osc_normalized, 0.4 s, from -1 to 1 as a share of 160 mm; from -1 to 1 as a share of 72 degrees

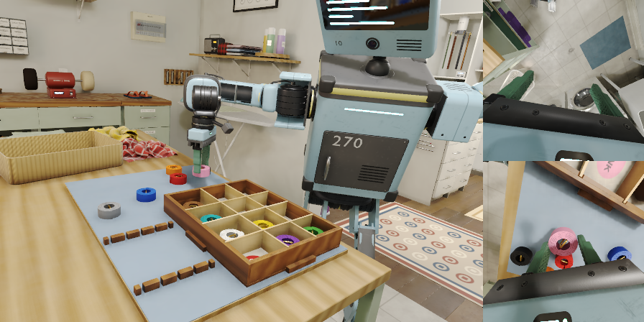R 277 -495 964, 0 0 -100, 100 -9 0, 53. L 418 345 1223, 0 0 -100, 0 100 0, 110. Base. Camera 1200 -236 1278, -95 -14 -29, -17 98 8

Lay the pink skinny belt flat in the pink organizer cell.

[0.388, 0.314, 0.153, 0.002, -0.003, 0.054, 0.21, 0.000, 0.000, 0.000, 0.000, 0.000, 0.000, -1.00, 0.000, 0.000, 0.000]
